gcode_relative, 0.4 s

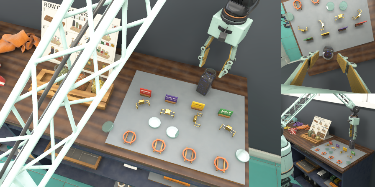R 795 -404 1002, 0 0 -100, 41 91 0, 84. Base. Camera 50 -271 1656, 60 15 -78, 29 -96 4

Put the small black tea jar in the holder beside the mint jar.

G91 G1 X0.4 Y-0.6 Z-46.1 A0.0 B0.1 C-1.3 S84.0
